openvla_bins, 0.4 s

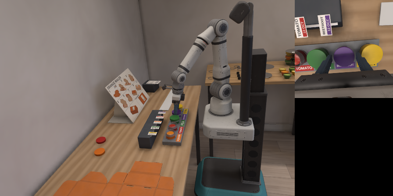R 185 77 1419, 0 90 43, 27 -41 87, 66. Base. Camera 730, -13 -91 -39

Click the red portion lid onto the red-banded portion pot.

77 120 108 130 124 135 175 128 128 128
